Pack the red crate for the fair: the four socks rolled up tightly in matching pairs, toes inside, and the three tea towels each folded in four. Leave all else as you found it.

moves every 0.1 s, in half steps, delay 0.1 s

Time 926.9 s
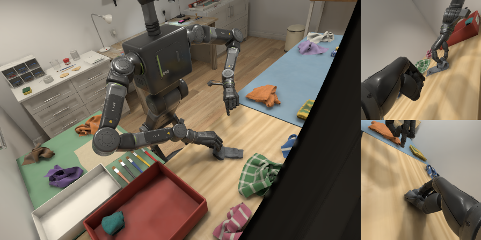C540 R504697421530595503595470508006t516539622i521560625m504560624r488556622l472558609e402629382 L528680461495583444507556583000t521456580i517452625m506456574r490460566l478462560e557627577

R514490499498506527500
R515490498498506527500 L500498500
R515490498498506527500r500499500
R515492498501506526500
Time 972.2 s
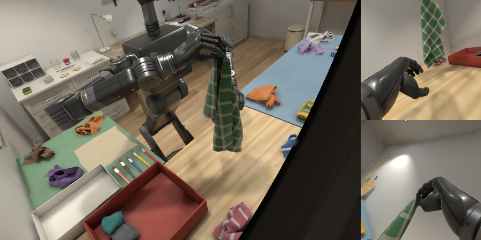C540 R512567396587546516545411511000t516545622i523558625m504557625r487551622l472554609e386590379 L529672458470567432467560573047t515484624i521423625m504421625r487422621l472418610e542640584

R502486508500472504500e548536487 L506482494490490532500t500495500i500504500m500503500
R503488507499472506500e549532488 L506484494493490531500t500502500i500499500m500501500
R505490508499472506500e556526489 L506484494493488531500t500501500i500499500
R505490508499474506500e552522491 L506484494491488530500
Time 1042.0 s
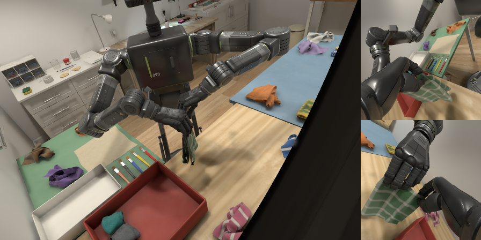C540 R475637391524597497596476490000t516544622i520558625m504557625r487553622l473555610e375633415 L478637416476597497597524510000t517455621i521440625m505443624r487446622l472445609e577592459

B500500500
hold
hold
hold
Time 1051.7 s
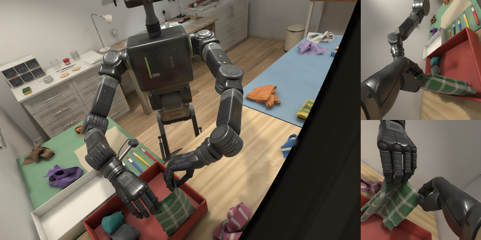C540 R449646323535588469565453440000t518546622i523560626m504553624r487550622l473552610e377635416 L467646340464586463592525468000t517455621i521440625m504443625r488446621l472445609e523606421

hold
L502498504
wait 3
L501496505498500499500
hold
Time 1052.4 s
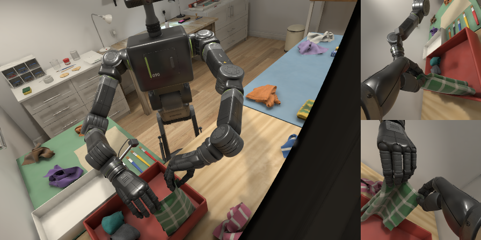C540 R449646323535588469565453440000t518546622i523560626m504553624r487550622l473552610e377635416 L467646340464586463592525468000t517455621i521440625m504443625r488446621l472445609e523606421

hold
hold
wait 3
R500506504499502502500 L500506504
R500516507501502503500 L497516505500502500500
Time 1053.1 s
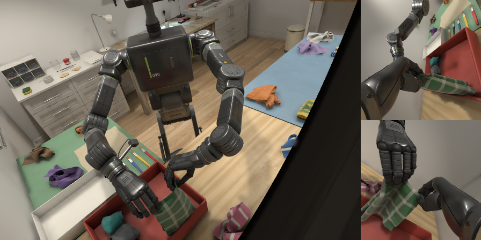C540 R449646323535588468564453440000t518546622i523560626m504553624r487550622l473552610e377635416 L467646340465586462592524468000t517455621i521440625m504443625r488446621l472445609e524606422

R497526510502502504500 L493526508500504500500
R493528515504502505500 L490530513500506500500
R486528520506502506500 L483530520
R481526524508500507500e480502509 L477526526503502499500
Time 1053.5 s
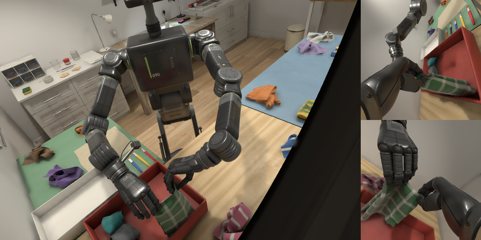C540 R448652325531590470565457438000t518546622i523560626m504553624r487550622l473552610e376637417 L465652341464586464591524465000t517455621i521440625m504443625r488447621l472445609e521609421

R477526526509500508500e476500509 L477524530r500501500
R476524528508500510500 L475522529
R476526528508500510500 L476528528503502499500
R478526524508500510500 L477528526503502499500
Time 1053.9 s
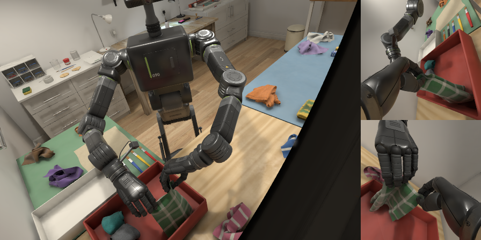C540 R442658330526593475567464435000t518546622i523560626m504553624r487550622l473552610e371638420 L460658347464586465591524465000t517455621i521440625m504443625r488448621l472445609e526613423

R478528524510500511500 L477530526503500499500r500501500
R478530524512500512500 L477530526503500499500e501510503
R479528523510500511500 L477528526503502499500
R481530524510500511500 L478530524503502499500r500501500
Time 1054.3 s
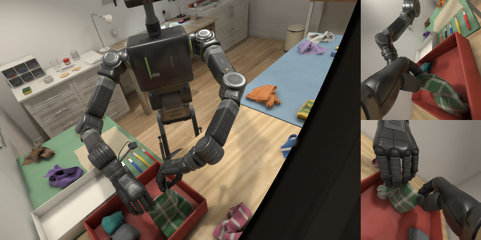C540 R437664335518597482569475433000t518546622i523560626m504553624r487550622l473552610e367638422 L455665351464588467591524465000t518455621i521440625m504443625r488448621l472445609e526617424

R481532524510500511500 L478532524505502499500
R479530523510500511500 L478530524
R479528523510500511500 L477530526503500499500
R481528524510500511500 L480530525503500499500
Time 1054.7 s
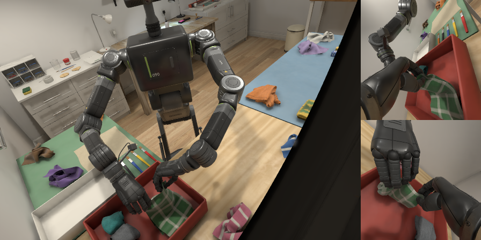C540 R432672340511599489571485431000t518546622i523559626m504553624r487550622l473552610e365639423 L450672356465589471590524465000t518455621i521440625m504443625r488449621l472445609e525620425

R481530524510500511500 L479528523504500498500
R479530523512500512500 L478530524504502498500
R479530523510500511500 L477528526503502499500
R479530523510500511500 L478530524503502499500
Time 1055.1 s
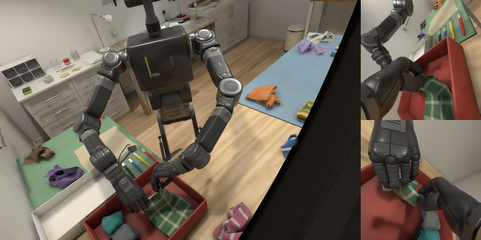C540 R427678345503600497572496430000t518546622i523559626m504553624r487550622l473552610e363639425 L445679361466590473591524465000t518455621i521440625m504443625r488449621l472445609e523624426

R481532524510500511500 L480532525504500498500
R480530521510500511500 L479530523504500498500
R480530521512500512500 L478530524504502500500e483512501
R479530523512500512500 L478530524504502500500
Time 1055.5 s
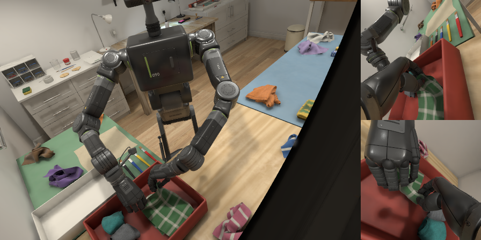C540 R423686349496600504572506431000t518546622i523559626m504553624r487550622l473552610e361640426 L440686366467591476591524465000t518455621i521440625m504443625r488449621l472445609e521628426

R481530524512500512500 L479530523505500499500
R482530522511500513500 L479528523505500499500
R483528520511500513500 L482528522504502498500
R487526518510500511500 L486526520504502498500
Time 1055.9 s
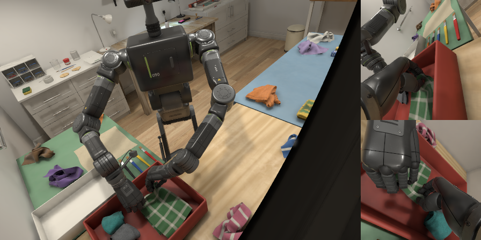C540 R418693354486598513570519432000t518546622i523559626m504553624r487550622l473552610e361641426 L435693371467592480591525466000t518455621i521440625m504443625r488449621l472445609e517631427

R489520514508500507500 L488518516
R491514511506500506500 L490512513503500499500
R496504507 L496506507
hold
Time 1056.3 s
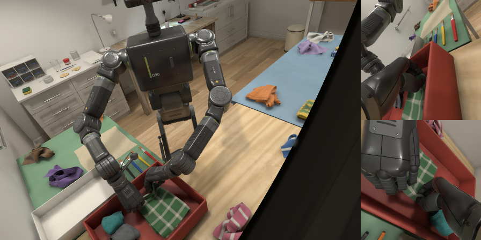C540 R415697357482597518569526433000t518546622i523559626m504553624r487550622l473552610e362641426 L432697373468593482591524465000t518455621i521440625m504443625r488449621l472445609e514633428

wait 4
L502496501
hold
hold
hold
R501498503t499511495i498485495m500498499r500501500l500501500 Lt500489496i500512496m500503498r500499500l500499500
R500498504t498503499i498491497m500501500r500504500l499504500 L501498503t499498500i500507498m500500499r500496500l500496500
R500498504502500501500t497488502i498502499m500509501r500511500l500508500 L500496504t498511502i500499499m500494500r500491500l499491500
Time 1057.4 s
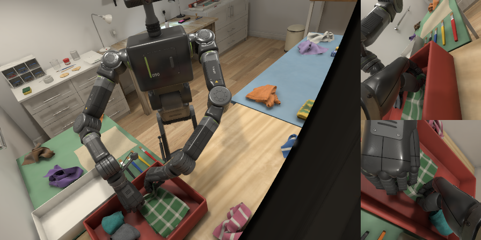C540 R415697357481597518569526433000t518546622i522559626m504553624r487550622l473552610e362641426 L432697373468593482591524465000t518455621i521440626m504443624r488448621l472444609e513633428

R498496503502500504500t497490503i499499499m500505501r500508500 L499496506t497512503i500499500m500496501l500494500
R500492504502500504500t497483502i499505499m500510501r500509500l500510500 L500492504t498519502i500493500m500491501r500488501l499491500
R500488504502500504500t499493501i500502500m500503500r500503500l500505500 L500488504t499509502i500496501m500497501r500495501l501497500
R501480503t500492500i500507500m500507500r500507500l500507500 L501480503t500509500i500493500m500493500r500492500l501492500
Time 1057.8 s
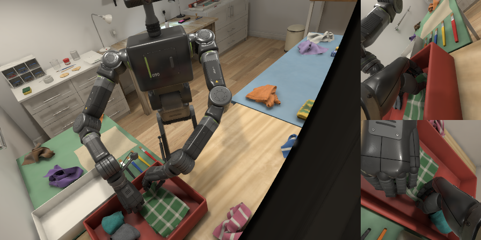C540 R414696357480596520569528433013t515533624i521561625m504561625r487561621l472562610e362641426 L432696374468593482591524465018t515470624i521437625m504436625r488437622l472435609e514633428

R502472501t500499500i500502500m500501500r500503500l500503500 L502474504t500501500i500499500m500499500r500498500l501498500
R505462499498500499500t500494500i500507500m500506500r500507500l500507500 L505464499t500503500i500496500m500496500r500495500l500495500
R507454497498500496500r500505500 L507454497t500502500e512472488
R509444493498500496500 L510442492e514464488
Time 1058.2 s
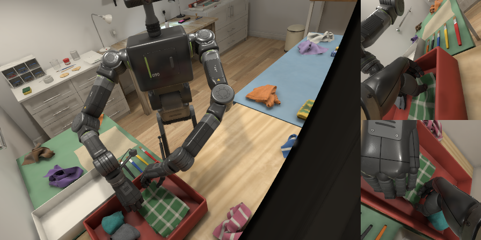C540 R415690357480596520569528433024t515528624i521566625m504566625r487567622l472569610e361639425 L432690373468593482591524465026t515474624i521433626m504432625r488432622l473430609e516631427

R512434491496500495500 L515436490e517464487
R515428490492500493500 L519430492e523460488
R516424493490500489500 L523426497e528460491
R515428495487500487500 L523430500
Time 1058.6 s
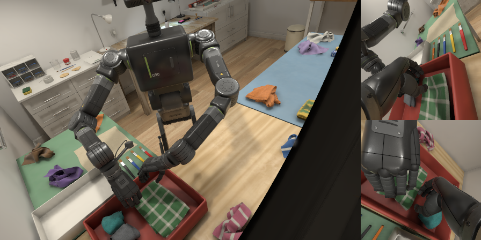C540 R417677355484598515570522432029t515525624i521569625m504569625r487570622l472571610e360635423 L435677371468593482591524465029t515476624i521431626m504431625r488430622l473428609e521622425

R513440498487500487500 L520440502
R507466500 L512464503
hold
R502496501
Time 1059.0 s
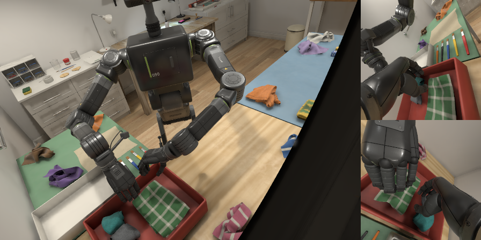C540 R419667354491599509571513431029t515525624i521569625m504569625r487570622l472571610e358633424 L438667371468593482591524465029t515476624i521431626m504431625r488430622l473428609e526616424

hold
hold
hold
B500500503
B500500512
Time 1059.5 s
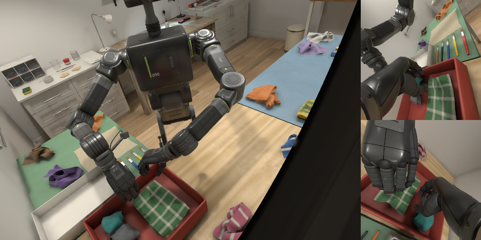C540 R419667354491599509571513431029t515525624i521569625m504569625r487570622l472571610e358633423 L438667371468593482591524465029t515476624i521431626m504431625r488430622l473428609e526616424

B500500526
B500500539
R503498502 B500500551
B500500560
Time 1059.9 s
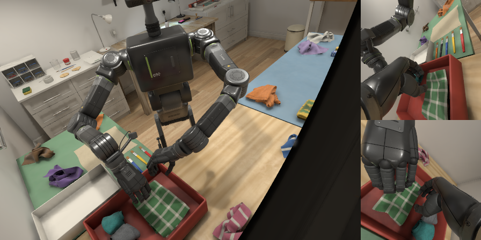C540 R432667351490599508577513438029t515525624i521569625m504569625r487570622l472571610e363633417 L449667370470593480593524474029t515476624i521431626m504431625r488430622l473428609e531616429

B500500567
B500500572
B500500575
B500500576
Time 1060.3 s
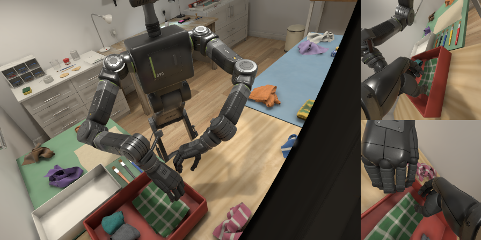C540 R463667350489599506588513455029t515525624i521569625m504569625r487570622l472571610e381633401 L476667372475593474597524493029t515476624i521431626m504431625r488430622l473428609e543616446

B500500573
B500500567
B500500559
B500500549
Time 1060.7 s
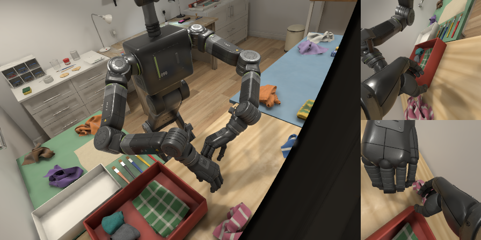C540 R494667356488599503596513475029t515525624i521569625m504569625r487570622l472571610e403633388 L501667380481593469596524514029t515476624i521431626m504431625r488430622l473428609e552616467

B500500539
B500500525
B500500511
hold
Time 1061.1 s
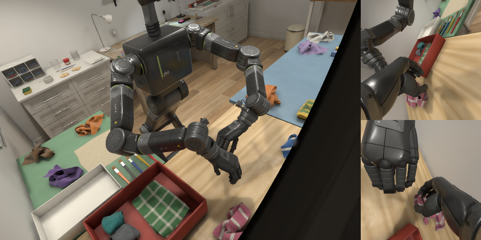C540 R508667361487599502598513484029t515525624i521569625m504569625r487570622l472571610e417633383 L513667386484593467594524524029t515476624i521431626m504431625r488430622l473428609e555616480

hold
hold
hold
hold
R502498501498504496500t500497500i500503500m500503500r500503500l500504500 L506494517501494503500t500504500i500496500m500496500r500497500l500496500
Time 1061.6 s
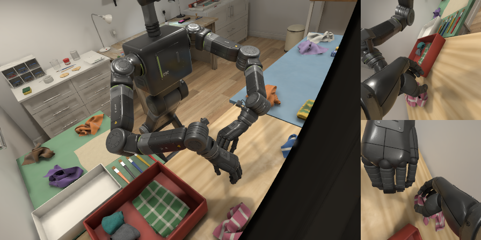C540 R507667361487599502598513484029t515525624i521569625m504569625r487570622l472571610e417633383 L513667386484593467594524524029t515476624i521431626m504431625r488430622l473428609e555616480

R502502497495510492500l500503500 L512490535502488504500t500505500i500495500m500495500r500495500l500495500
R502506492493516489500t500494500i500506500m500506500r500506500l500506500 L521488555503480507500
R504508489492522486500t500498500i500502500m500502500r500502500l500502500 L525484567502474508500
R504512486491524483500t500493500i500506500m500506500r500506500l500506500 L529482576504470509500m500499500e555478587
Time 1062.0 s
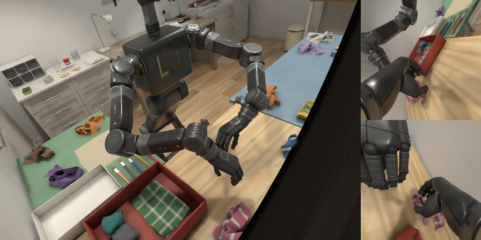C540 R508668359492600500597507478036t515522624i521573625m504572625r487573622l472575610e415634383 L515666392485593467591526532038t515480624i521427626m504427625r488426622l473424609e561616488

R505516484491526480500t500498500i500502500m500502500r500502500l500502500 L530482579505468510500e550468588
R505520484489526479500t500493500i500507500m500507500r500507500l500507500 L528482578505468510500
R505522484488526481500t500498500i500501500m500502500r500501500l500501499 L526484574505468510500
R505524484488528481500t500493500i500506500m500507500r500506500l500506499 L523484567505468510500
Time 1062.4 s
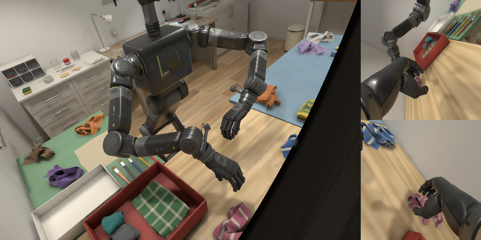C540 R510672355505600493591493460045t515517624i521577625m504577625r487578622l472580610e410639386 L521662408486593467579531553039t515480624i521426626m504426626r488425622l473424609e572610507

R505526484491528480500t501498500i500501500m500501500r500501500l500501500 L521486562504468512500t500502500i500498500m500498500r500498500l500497500
R505526484491526480500t501493500i500507500m500506500r500507500l500507500 L518488551504470512500t500503500i500497500e514452555
R504526481488526481500t500494500i500506500m500506500r500506500l500506500 L513490540505472515500m500498500e509452540
R504530481488526481500 L512492535502476520500e505484545
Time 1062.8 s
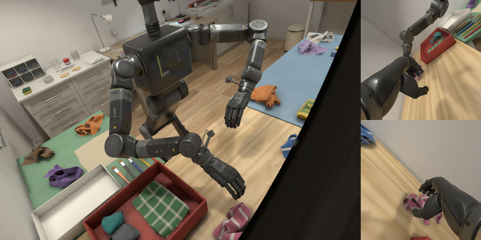C540 R511677351517597484579477444055t515512624i521582625m504582625r487582622l472585609e408646391 L526660421486593466562535570042t515482624i521424626m504424626r488424622l473421610e576602522

R504532481488526481500t500497500 L508494533499480525500e502528555
R503534483485522479500 L509494531497482528500e499546560
R502538485480518479500 L509494531496482530500
R500542484477516479500 L510494530496482530500
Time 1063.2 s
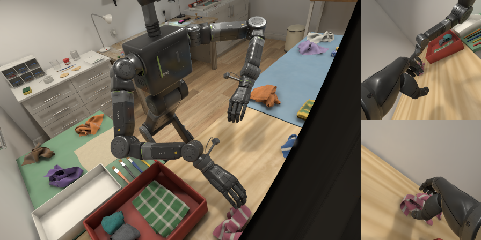C540 R513684346526592472564461433066t515506624i521587625m504588625r487588622l472590609e409655399 L528658427476590463543544579045t515483624i521423626m504423626r488423622l473421609e577603533

R501544482476514481500 L509494528497482528500
R506540483479510485500 L509496528497482528500
R510532483484506488500 L507496527497482528500
R511522486490504494500e528516524 L507496527496482530500
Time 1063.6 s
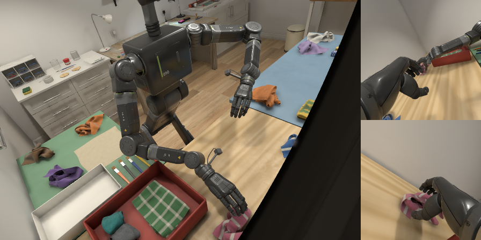C540 R514693342535582455551443435066t515506624i521587625m504588625r487588622l472590609e413666412 L530657433462582457521553582045t515483624i521423626m504423626r488423622l473421609e574613545

R509514489495502497500 L506496525496482530500
R504508493 L504496524497482528500
R499506497498500499500 L503496523495482527500
L504496524496482530500
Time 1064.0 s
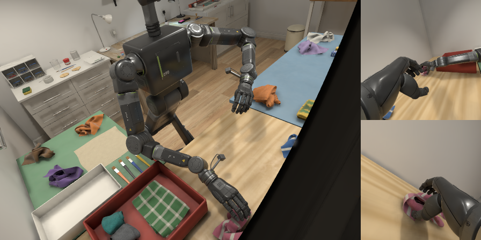C540 R516697339537579451547439437066t515506624i521587625m504588625r487588622l472590609e417668415 L531656438452571449498557582045t515483624i521423626m504423626r488423622l473421609e569622556

R497504501 L504498521496482530500
R495504504502500501500 L505498519497482528500e456548541
R492504509t500497500 L503498518497482528500e453550539
R489502514503500502500t500496500 L503498518496482530500
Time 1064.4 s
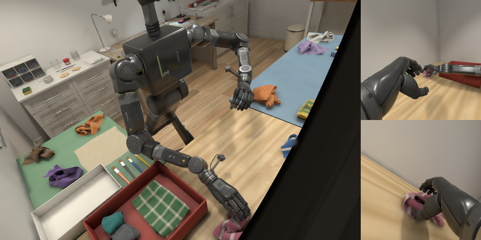C540 R516697339537579451547439437063t515509624i521587625m504588625r487588622l472590609e417668415 L532655443445559440475557579045t515483624i521423626m504423626r488423622l473421609e561631566

R487502518t500495500 L501500517496482530500
R486502520502500504500 L501500517497482528500
R485502521504500505500t500494500 L501498517497482528500
R484504523505500503500t500493500 L501498514497482528500e442542526
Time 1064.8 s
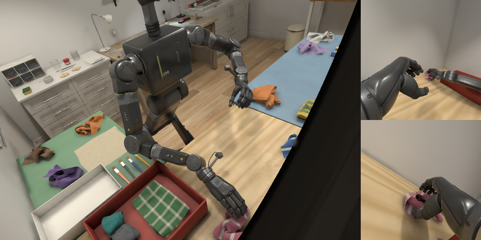C540 R514697343536580452548441436063t515509625i521587625m504588625r487588622l472590609e414669416 L533655446443545431453551572045t515483624i521423626m504423626r488423622l473421609e551640573

R484504523505500503500 L500500512497482528500e440542522
R488504521504500505500t500493499 L500500512496482530500e444536520
R488504516504500505500 L501500510496482530500
R492504509t500493499 L501502510497482528500
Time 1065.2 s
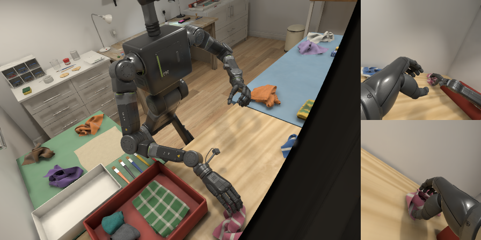C540 R511697348533583455550444434065t515508625i521587625m504588625r487588622l472590609e410669417 L533654449445531423434540563045t515483624i521423626m504423626r488423622l473421609e539648579

L499500509497482528500
R500504500 L500500507497482528500
Rt500494500 L499500506495482527500
L500502504497482528500
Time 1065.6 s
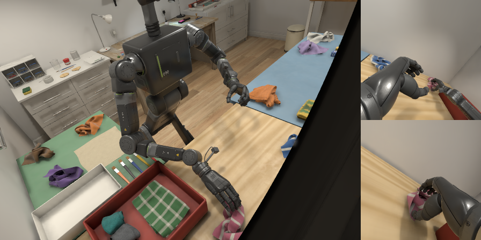C540 R510697349533584456550445433066t515507624i521587625m504588625r487588622l472590609e409669417 L534654451450517415419526553045t515483624i521423626m504423626r488423622l473421609e530653581

L498502503497482528500
Rt500494500 L497500501496484526500
L497500501497484524500
L498500499498488520500
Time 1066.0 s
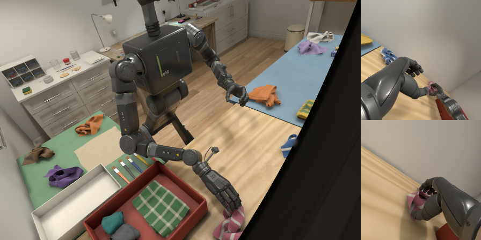C540 R510697349533584456550445433066t515506624i521587625m504588625r487588622l472590609e409669417 L534654452460505409409510541045t515483624i521423626m504423626r488423622l473421609e520658582

L500500500499492513500
L501500498500496507500
hold
hold
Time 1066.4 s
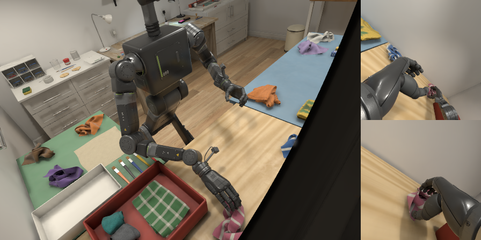C540 R510697349533584456550445433066t515506624i521587625m504588625r487588622l472590609e409669417 L534653453466501406406500534045t515483624i521423626m504423626r488423622l473421609e516659582

Rt501493500
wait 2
L500502496
Rt501500500i500498500m500499500r500496500l501496500 L501502494
Rt500508500i500495500m500497500r500494500l501494500
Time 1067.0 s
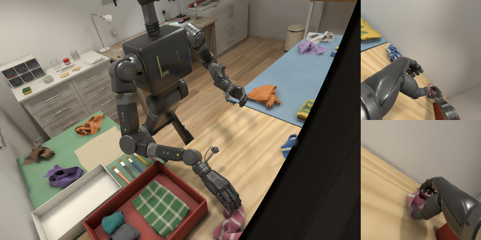C540 R510697349533584456550445433066t515506625i521587625m504588625r487588622l472590609e409669417 L534654452465500406406500535045t515483624i521423626m504423626r488423622l473421609e516659582

Rt501514499i500492500m500496500
Rm500495500r500496500l500497500
Rt500506499i500495500m500495500r500495500l499495500
Rt499489500i500507500m500503500r500505500l500505500
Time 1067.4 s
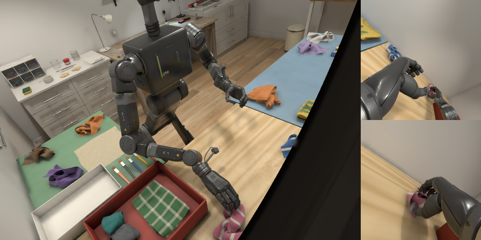C540 R510698349532584456551445433047t516519624i521580625m504583625r487581622l473583609e409669417 L534654452465501406406500535045t515483624i521423626m504423626r488423622l473421609e516660581

Rt499487500m500505500r500507500l500505500
hold
Rt500494500
Rt500495500l500501500
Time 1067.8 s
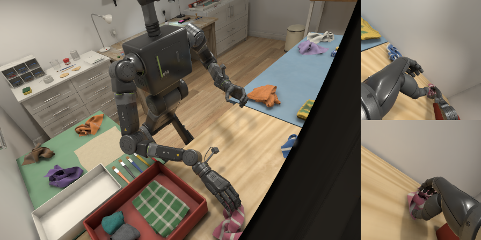C540 R510698349533584456550445433062t515509624i521587625m504587625r487587622l473588609e409669417 L534654452465500406406500535045t515483624i521423626m504423626r488423622l473421609e516660581

hold
R500502500500496500500t501498500i500498500m500498500r500498500l500499500
R502500501500490500500l500499500
R502500501502482501500t500502500i500496500m500495500r500496500l500497500
R503498502502474501500t501508500m500498500r500495500l500496500
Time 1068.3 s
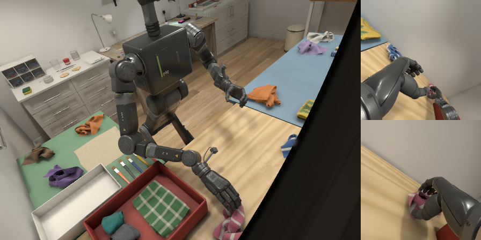C540 R510698350535584458554445436061t515509624i521585625m504585625r487586622l473587609e408668416 L534654452465500406406500535045t515483624i521423626m504423626r488423622l473421609e516660581

R503496502502470501500t501518499i500493500m500496500r500495500l500496500
R505496503502466501500t502526496i500488499m500494499r500496500l500496500
R505494503502462501500t501522496i500488499m500493499r500495500l500496500
R504496505502462501500t499492501i500499500m500496500r500497500
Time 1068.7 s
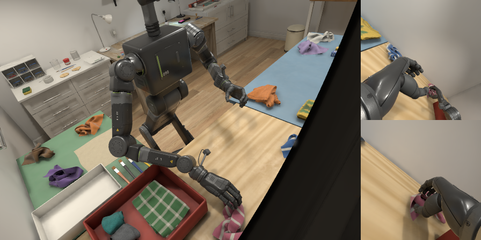C540 R512697351542584467568446449033t516529622i521575625m504580625r487580622l473582609e402661406 L534654452465501406406500535045t515483624i521423626m504423626r488423622l473421609e516660581

R502498504501462503500t498486503i500501501m500497501r500496500l500497500
R504498505501462505500m500498501l500497500
R504498505502462508500l500498500
R502500504504464509500
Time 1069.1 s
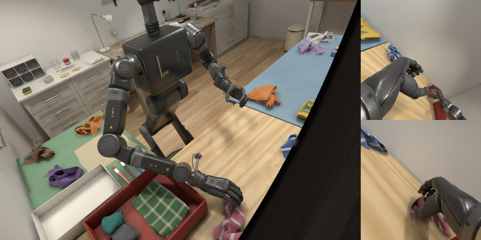C540 R513697352547586480580449470040t515520624i521575626m504576625r487576622l473578609e399646392 L534654452465501406406500535045t515483624i521423626m504423626r488423622l473421609e516660581

R500502500504464509500
R499502502503464511500
R501500503501464510500
R501502505503464511500
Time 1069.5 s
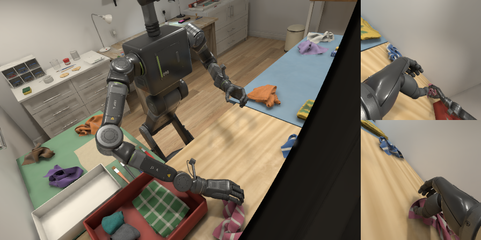C540 R513697353545589494589455492041t515519625i521574626m504575625r487576622l473577609e407626380 L534654452466501406406500534045t515483624i521423626m504423626r488423622l473421609e516660581

R501504505503462511500
R502502504501462510500
R501504505500464512500
R503504507497466517500
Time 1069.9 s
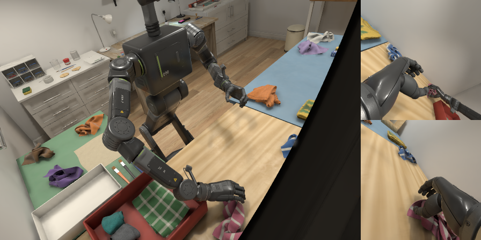C540 R513698354539592506590461516041t515519625i521574626m504575625r487576622l473577609e420617377 L534654452465501406406500535045t515483624i521423626m504423626r488423622l473421609e516660581

R503502507493468519500
R503502507493468519500
R503506507493468519500e553508516
R504508505491468518500
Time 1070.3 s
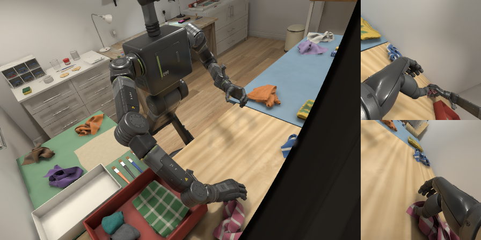C540 R513699356524596510588474540041t515519625i521574626m504575625r487576622l473577609e432615379 L534654452465501406406500535045t515483624i521423626m504423626r488423622l473421609e516660581

R504510505491472518500
R504510505490478520500e545516522
R504510505489484519500e534512518
R502508504489490514500e523504509
